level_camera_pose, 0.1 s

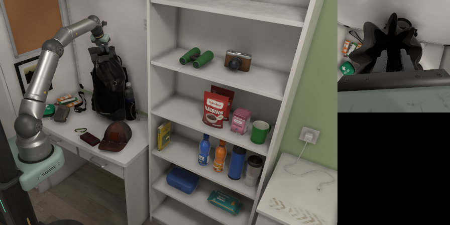R -395 649 1758, 13 90 42, 96 0 -29, 29. Base. Camera 1162, 1 54 84, 100 -3 0
R401662690513590542596500471029 B500500500

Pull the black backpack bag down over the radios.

R400651685515587548596500470029
